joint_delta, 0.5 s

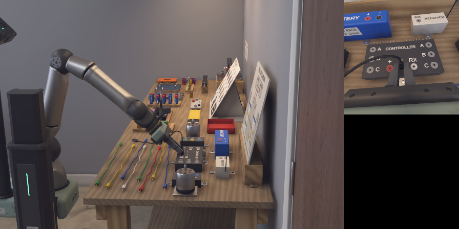R joints 84 9 -19 117 53 14 -59, -42 -563 53, 0 -72 -70, -100 0 1, 10. Torso joints 329. Base. Camera -1801 -705 670, 96 9 -26, 9 -100 -2

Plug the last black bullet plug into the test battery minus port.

R495496494501489503510511 B500500500
